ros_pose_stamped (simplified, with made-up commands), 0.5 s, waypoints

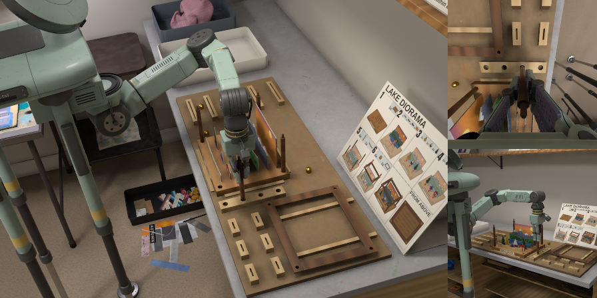R 510 -343 138, 0 0 -100, -99 14 0, 11. Base. Camera 117 -1370 1126, 25 73 -63, 92 -39 -9
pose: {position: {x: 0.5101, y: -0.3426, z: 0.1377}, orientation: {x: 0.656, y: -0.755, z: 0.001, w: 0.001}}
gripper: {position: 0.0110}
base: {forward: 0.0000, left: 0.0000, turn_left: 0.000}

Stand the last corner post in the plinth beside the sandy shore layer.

pose: {position: {x: 0.5066, y: -0.3355, z: 0.1591}, orientation: {x: 0.656, y: -0.755, z: 0.001, w: 0.001}}
gripper: {position: 0.0002}
base: {forward: -0.0005, left: -0.0003, turn_left: 0.000}
